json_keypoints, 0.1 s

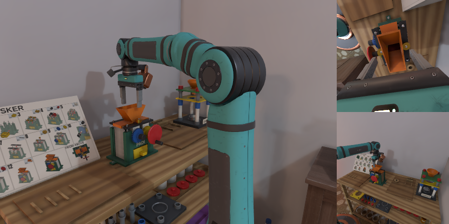R 634 -146 245, 0 -1 -100, 100 6 0, 90. Base. Camera -149 453 464, 66 -70 -26, -73 -69 0
{"arm": {"points": [634.1, -145.7, 364.9, 579.1, -149.5, 245.0, 689.1, -143.2, 244.9]}, "base": [0.0, 0.0, 0.000]}

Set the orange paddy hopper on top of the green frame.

{"arm": {"points": [617.2, -141.8, 411.3, 562.3, -145.7, 291.2, 672.3, -139.3, 291.3]}, "base": [-0.1, 0.0, 0.000]}
